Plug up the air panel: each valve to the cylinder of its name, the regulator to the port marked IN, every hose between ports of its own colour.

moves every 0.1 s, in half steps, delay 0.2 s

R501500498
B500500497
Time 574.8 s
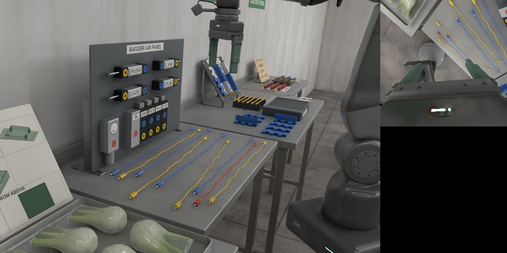C516 R525534510500600500459500591110e611472478

B500499489
B500497479
B499496468
B499494458
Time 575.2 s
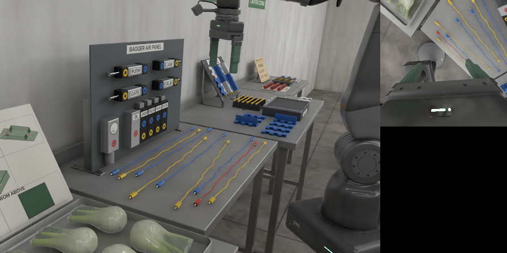C516 R525534514500600500462500593110e611472479

B499493449
B499493441
B498492434
B498491429
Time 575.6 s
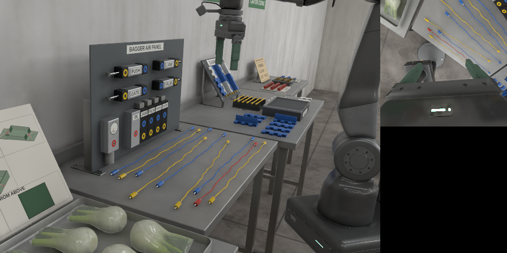C516 R530534532500600500476500597110e610472485

B498491425
B498491422
R501498498 B498490421
B498490421
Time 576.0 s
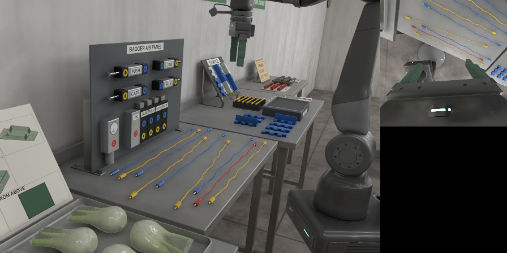C516 R545534561500600500502500600110e610472494

B498490423
B498491427
B498491432
B498492438
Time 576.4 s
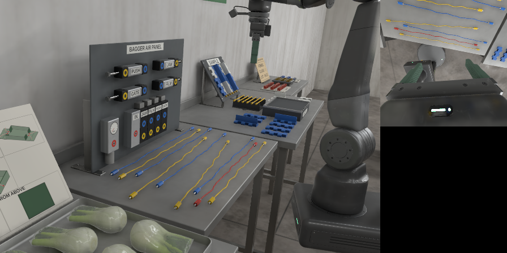C516 R562534580500600500522500598110e612472502

B499493445
B499495453
B499496463
B499497473
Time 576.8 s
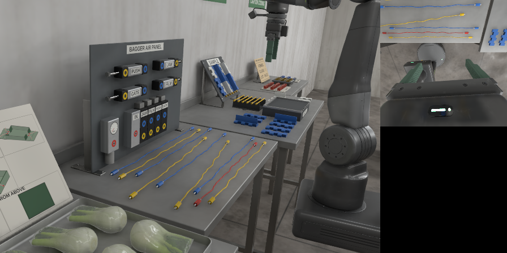C516 R579534594500600500538500592110e615472508

B500498483
hold
hold
hold
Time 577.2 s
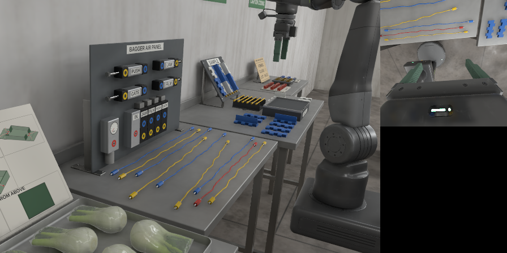C516 R585534597500600500544500590110e617472510

hold
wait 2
R499506497e500506500
R499516497e500518500
R500528500e500530500
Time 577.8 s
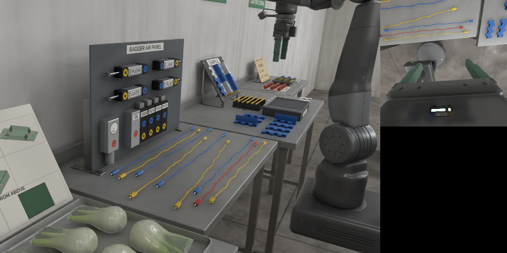C516 R585534597500600500543500590110e616472510

R500536500e500538500
R501546498e500542500
R499554497e500542500
R499548497e500542500
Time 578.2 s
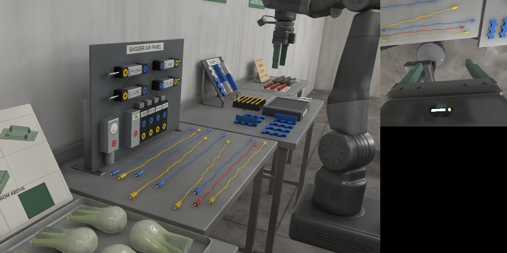C516 R585543597500600500543500590110e616480510

R498540499e500542500
R500538500e500542500
R501540498e500542500
R501542498e500542500
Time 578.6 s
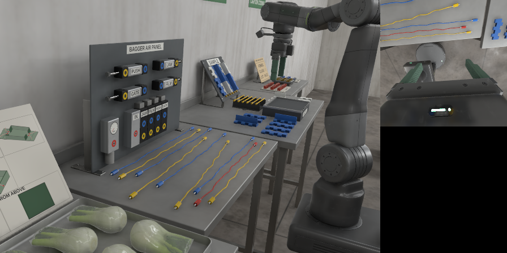C516 R585553597500600500543500590110e616489510

R499542497e500542500
R498540499e500542500
R498538499e500542500
R501540498e500542500
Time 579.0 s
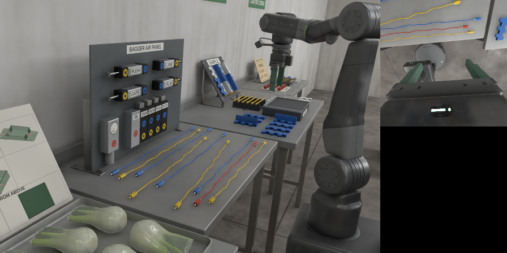C516 R585562597500600500543500590110e616498510

R501542498e500542500
R501540498e500542500
R498540499e500542500
R498540499e500542500
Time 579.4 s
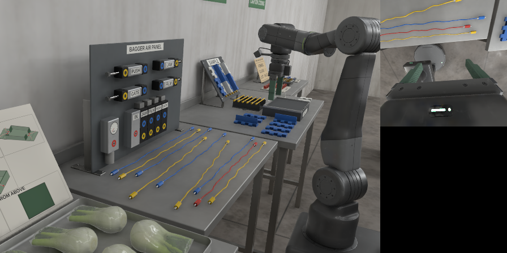C516 R585572597500600500543500590110e616507510

R499542497e500542500
R501540498e500542500
R501532498e500542500
R500520500e500534500
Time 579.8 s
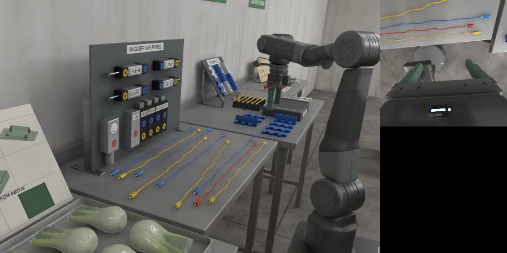C516 R585580597500600500543500590110e616516510

R498510499
hold
hold
R501500498
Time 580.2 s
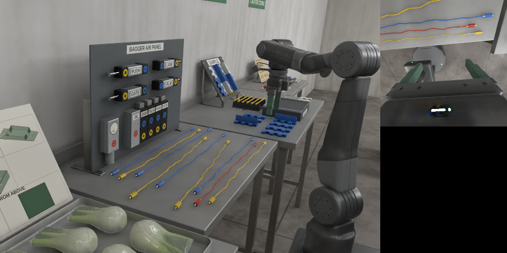C516 R585583597500600500543500590110e616521510

hold
R500500500500500500460
R489502510505504503460
R474504526511508505460
R461508541519514508500
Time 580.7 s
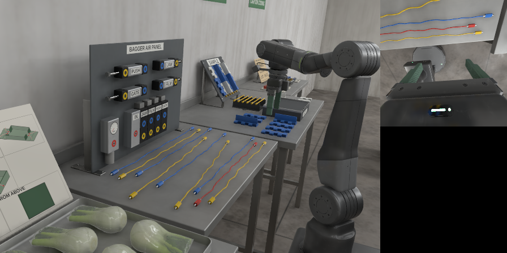C516 R584583598499600501545499590110e616521510

R452512555522520510460
R447514559527524510460
R443516561527524510462
R442518560527526510500
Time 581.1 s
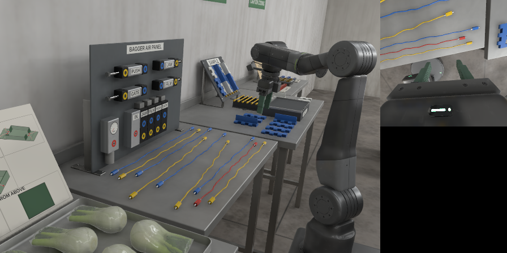C516 R574586609494598517557489582043e614521514

R441518562525528509500
R439518561524528511500
R438518562524528511500
R438518562522530510500
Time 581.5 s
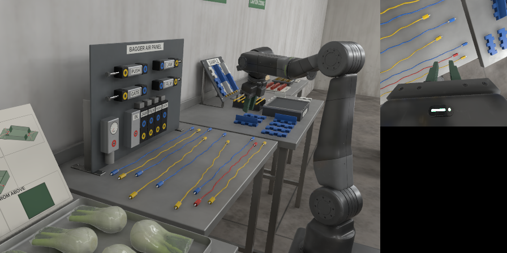C516 R560590624493592538575479563026e608522520

R437518564521532509500
R437520564521532509500
R438522562519532508500
R441524562519532508500
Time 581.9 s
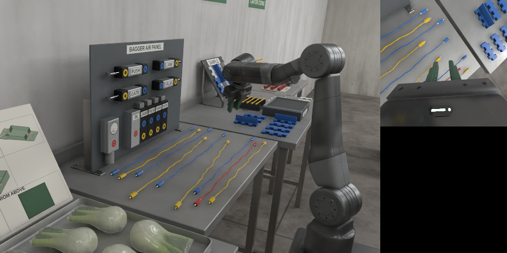C516 R548594637498586551587477543026e597526530

R440526563518532509500
R442530563515532510500
R443532561515534510500
R446534560515534510500
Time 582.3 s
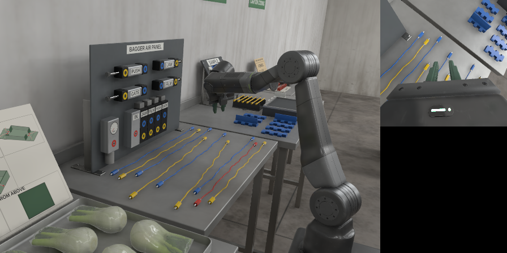C516 R533601653508579561597479514026e583534543

R449536560515534510500
R455542559514532512500
R457548555513532513500
R469552547512530515500
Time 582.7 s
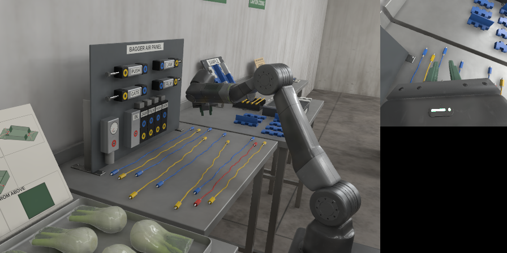C516 R523609665518574565598485490026e568548555

R482554538512526515500
R494542524510520514500
R501532513505514510500
R505516503503508507500
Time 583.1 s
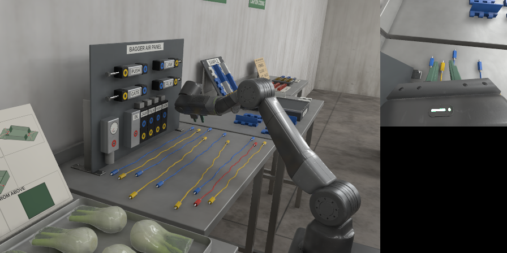C516 R518620674524571567595497470026e560561564

hold
R501498498
hold
hold
hold
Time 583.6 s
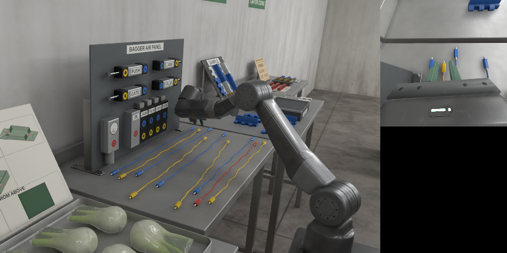C516 R519623675524571566594500466026e559562565

hold
R502496494
hold
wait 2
R498510499
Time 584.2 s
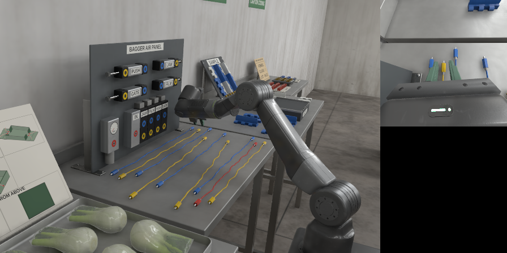C516 R519622674524571566594500466026e560561565

R496522499
R497526498
R499522497
R501518498
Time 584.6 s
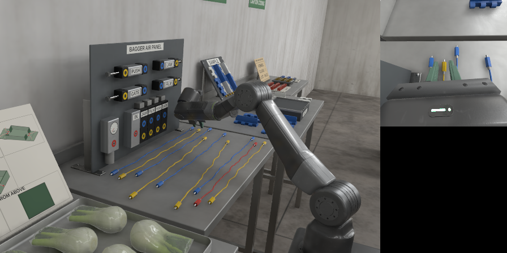C516 R518627674524571566594500466026e559563565

R501516498
R501508498
R501502498
hold
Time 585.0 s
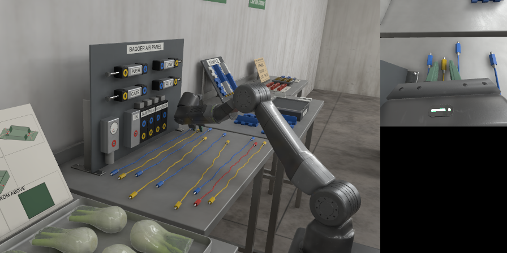C516 R518630675524571566594500466026e558564566

hold
R502498497500500500474
hold
R499496497
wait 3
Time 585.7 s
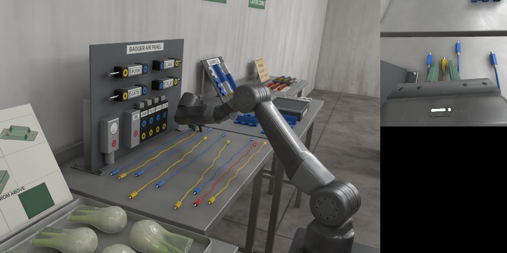C516 R518630674524571566594500466012e558564566

R502494497
R508476491500494500500
R513456480500486500500
R517438459502476501500
R517434437500468500500
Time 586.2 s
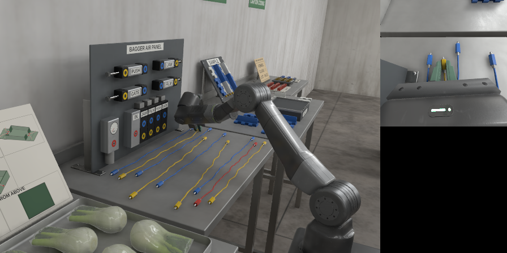C516 R519627674522571567595500469012e561559563

R513436418500466500500
R507444409500466500500
R497452405500464500500
R492456402497464501500
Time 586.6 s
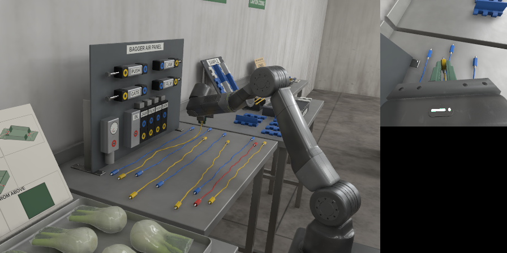C516 R522614659505570571600500492012e574541548

R486462400498464499500
R480468399500464500500
R473476399500464500500
R467480400500462500500
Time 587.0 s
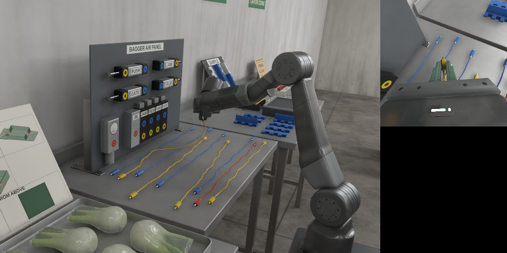C516 R519605635484570569597500523012e586530532

R461486403497462501500
R454492403497464501500
R446498407500464500500
R438504412500464500500
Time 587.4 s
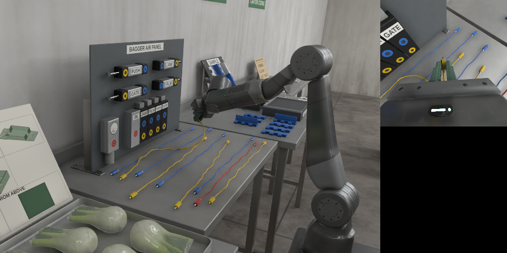C516 R510602614465571562587500549012e593525522

R432512417500464500500
R425518425499462502500
R420524436499462502500
R415528447500464500500
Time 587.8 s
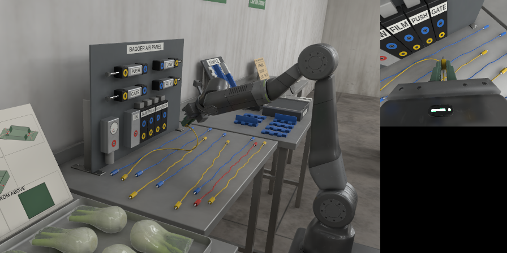C516 R495604596450570550570500571012e592525518

R417532463500466500500
R422532478500468500500
R441524495500476500500
R462514504500484500500
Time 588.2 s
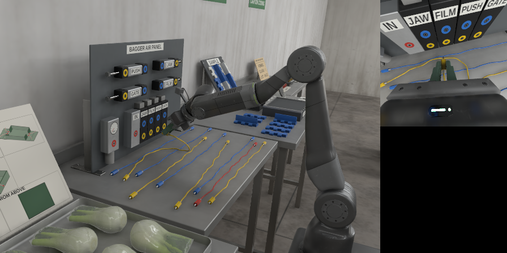C516 R479610588440571537552500585012e581529521

R482506505499492502500
hold
R503498499500500500500
hold
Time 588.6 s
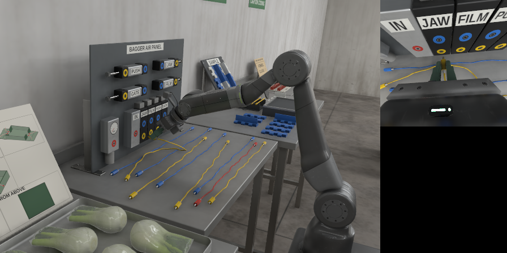C516 R471613589436570531543500590012e577531523

hold
R497498498
R493496496
R491496499
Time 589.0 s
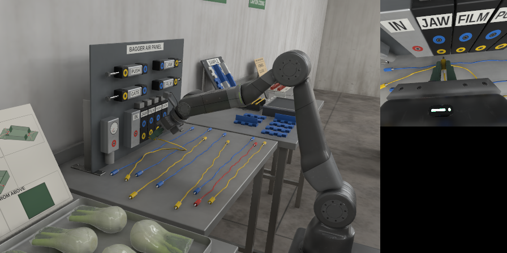C516 R471613588436571531543500590012e577531523

R492496502
R490498505
R487498506
R487500506
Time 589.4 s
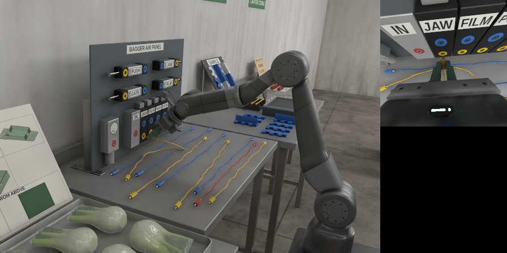C516 R469613589436571531543500590012e575532524

R486500507501500503500
R483500508
R476500511502500504500
R471502515503500507500
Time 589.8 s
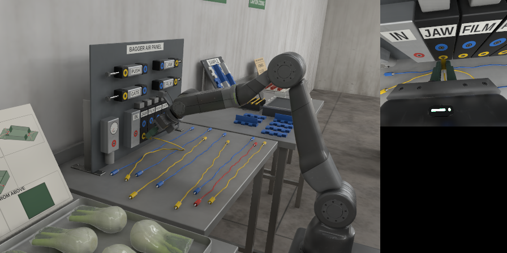C516 R467613590436570531543500590012e573533525

R466502516503500509500
R466502516
R475500512
R485500509504500505500
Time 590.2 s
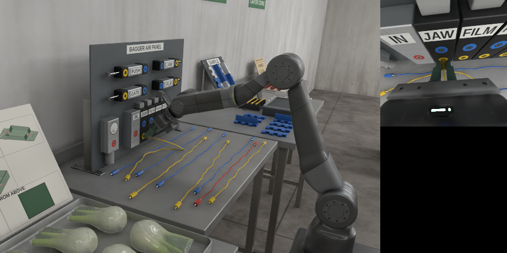C516 R465613590436570530543501590012e572534525

R493498503502500504500
R500498500502500501500
R507498497500500500500
hold
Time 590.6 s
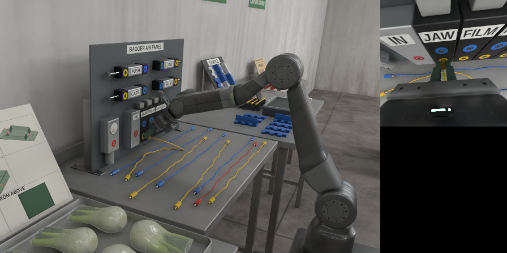C516 R465613590436571531543500590012e572533525

hold
R507498497500500500512
hold
hold
hold
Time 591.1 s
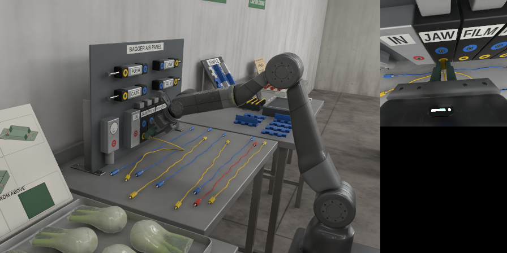C516 R465613590436570531543500590012e573533525

hold
hold
R503496499
R518482495500506500500
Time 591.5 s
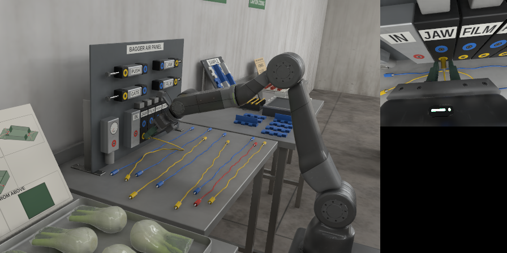C516 R466613590436570531543500590024e573533525

R538468489500514500500
R564462497500524500500
R582464510500530500500
R592472524500534500500
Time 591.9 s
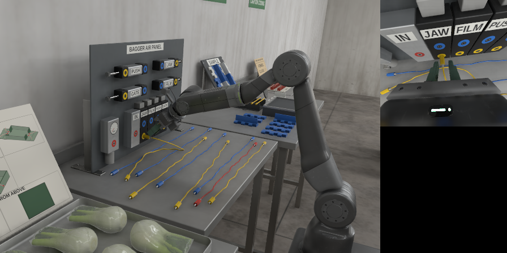C516 R474608589440571537552500585024e580529521

R598480533500536500500
R599488538500536500500
R598494540500536500500
R597498542500536500500
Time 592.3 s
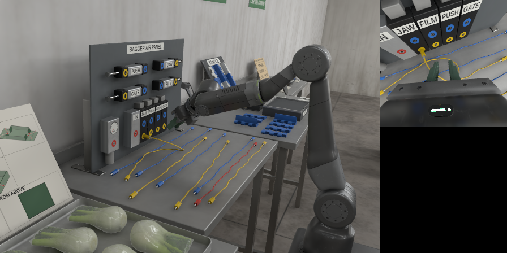C516 R497603597453571553575501566024e592525518

R598500540500536500500
R600502541501536498500
R600504541501536498500
R598506540500538500500
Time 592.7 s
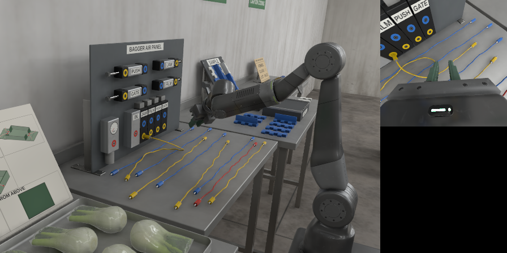C516 R518603606469571563590500544024e600523516

R596506539500538500500
R595508541500536500500
R597512542500536500500
R597512542501536498500
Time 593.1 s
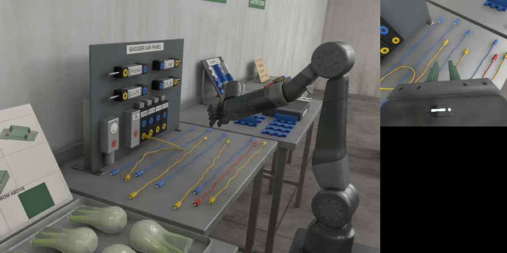C516 R537605613485571569598501521024e604522516

R595514541501536498500
R594518542500536500500
R593522544500536500500
R589526546500536500500
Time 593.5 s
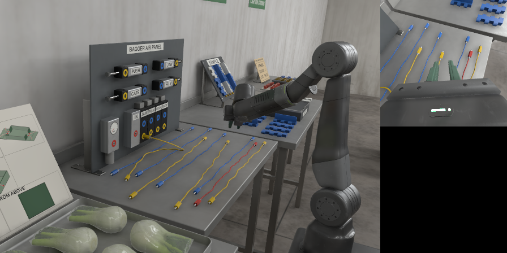C516 R558608623504571571600501494024e605522519

R585530546501536498500
R571540544501534498500
R556546539501530498500
R533544526500522500500
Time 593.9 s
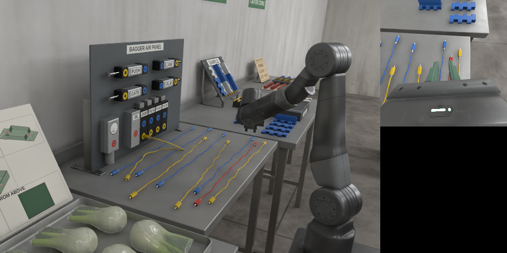C516 R576616633522571567595500468024e602525528

R515534514500514500500
R504518505500508500500
hold
hold
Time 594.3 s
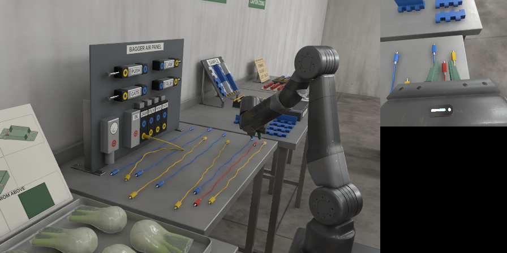C516 R581623637530571564590500457024e598527536

hold
R499514497
R499528497
R499532497
R499526497
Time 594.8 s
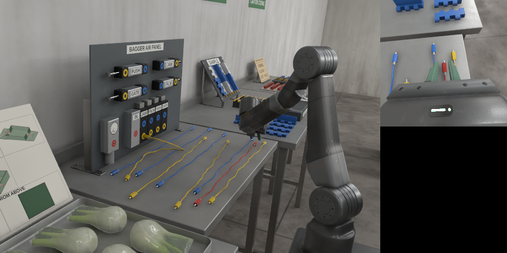C516 R581625637531571564590500457024e597528538

R502516497
hold
hold
hold
